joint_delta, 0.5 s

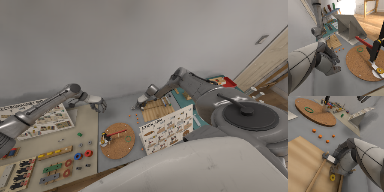R joints 59 36 -128 54 18 33 46, 598 -220 21, -2 0 -100, 11 99 0, 35, tips 14 25 134, 26 76 135, 6 77 135, -11 43 71. L joints 54 42 -63 87 103 -67 -51, 579 117 215, -21 3 -98, 14 99 0, 10, tips 16 -37 134, 25 -64 135, 7 -64 135, -11 -65 131. Torso joints 940. Base. Head -24 52. Camera 126 -31 852, 56 -25 -79, -41 -91 0

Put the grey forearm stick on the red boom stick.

R500500501502500497499490t501505500i500495500m500495500r500500500 L500500500500500500500501t500500500i500500500m500500500r500500500 B500500500
